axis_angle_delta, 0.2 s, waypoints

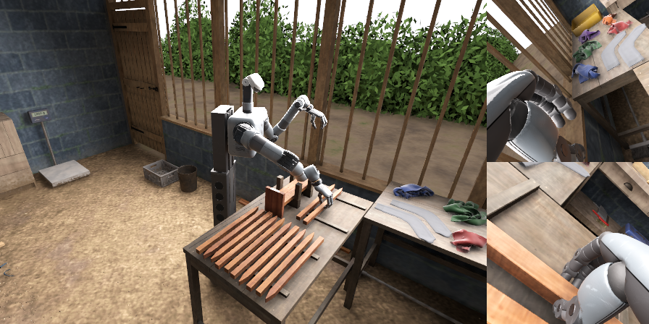R 567 -92 837, 0 0 -100, 91 -42 0, 19, tips 17 30 122, 25 66 124, 6 66 124, -14 65 121. L 479 377 1169, 19 -4 -98, -96 18 -20, 32, tips 17 -23 123, 26 -71 125, 6 -71 124, -15 -72 121. Base. Camera 460 -1590 1815, -24 87 -44, 96 27 0

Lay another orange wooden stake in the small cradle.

right position: -0.1 0.0 0.7; gripper: 0.4; thumb: 0.4 3.0 -1.2; index: -0.2 -2.0 -0.7; middle: 0.0 -0.9 -0.3; ring: 0.1 -0.7 -0.2
left position: 0.0 0.0 0.0; gripper: 3.2; thumb: 0.0 0.0 0.0; index: 0.0 0.0 0.0; middle: 0.0 0.0 0.0; ring: 0.0 0.0 0.0
